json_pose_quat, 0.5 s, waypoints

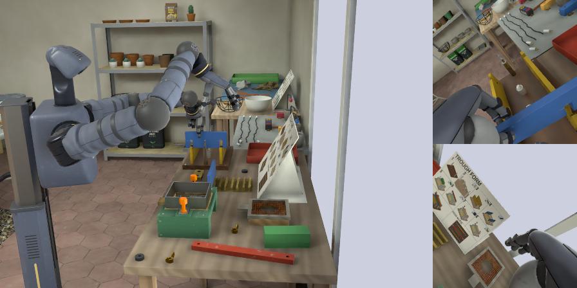R 571 -148 394, 0 0 -100, 100 0 0, 96, tips 15 -12 123, 21 106 124, 4 106 125, -13 107 122, -28 104 102. L 595 363 162, 6 0 -100, -29 -96 -2, 7, tips 14 -36 124, 23 -57 126, 5 -58 125, -10 -43 56, -22 -42 51. Base. Camera 237 -1576 704, 21 93 -29, 97 -23 -2
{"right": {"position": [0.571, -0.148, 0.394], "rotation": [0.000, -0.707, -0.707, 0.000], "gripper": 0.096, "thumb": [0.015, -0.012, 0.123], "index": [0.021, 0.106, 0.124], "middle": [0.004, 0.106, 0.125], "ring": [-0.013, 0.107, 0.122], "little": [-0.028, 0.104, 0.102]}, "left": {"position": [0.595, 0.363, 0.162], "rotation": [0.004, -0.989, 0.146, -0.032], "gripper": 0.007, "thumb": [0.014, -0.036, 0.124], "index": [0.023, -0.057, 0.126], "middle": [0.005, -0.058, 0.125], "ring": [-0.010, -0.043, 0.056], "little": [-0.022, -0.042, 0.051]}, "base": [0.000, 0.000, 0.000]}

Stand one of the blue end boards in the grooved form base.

{"left": {"position": [0.595, 0.363, 0.136], "rotation": [0.003, -0.988, 0.149, -0.035], "gripper": 0.000, "thumb": [0.017, -0.057, 0.117], "index": [0.021, -0.045, 0.121], "middle": [0.006, -0.049, 0.120], "ring": [-0.010, -0.042, 0.056], "little": [-0.021, -0.041, 0.051]}}
